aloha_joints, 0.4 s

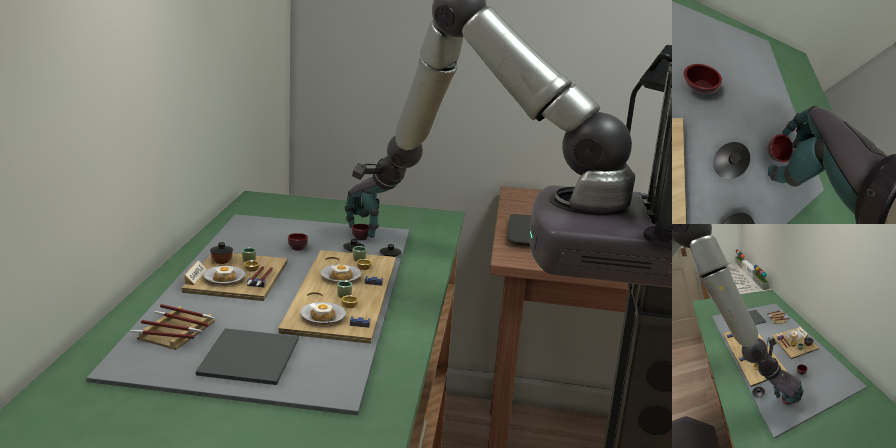R joints 20 53 -15 102 -18 -11 34, 524 -287 37, 1 0 -100, 77 -64 0, 36, tips 15 12 124, 15 81 125, 6 44 74, -10 40 66, -22 39 60. Torso joints 775. Base. Camera 211 1467 689, 20 -92 -34, -98 -22 3
[0.340, 0.921, -0.269, 1.783, -0.308, -0.194, 0.585, 0.37, 0.015, 0.012, 0.124, 0.015, 0.081, 0.125, 0.006, 0.044, 0.074, -0.010, 0.040, 0.066, -0.022, 0.039, 0.060, 0.775, 0.000, 0.000, 0.000]

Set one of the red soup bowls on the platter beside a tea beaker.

[0.342, 0.922, -0.268, 1.782, -0.309, -0.193, 0.585, 0.23, 0.015, 0.021, 0.124, 0.015, 0.072, 0.125, 0.006, 0.044, 0.073, -0.010, 0.040, 0.066, -0.021, 0.039, 0.059, 0.775, 0.000, 0.000, 0.000]
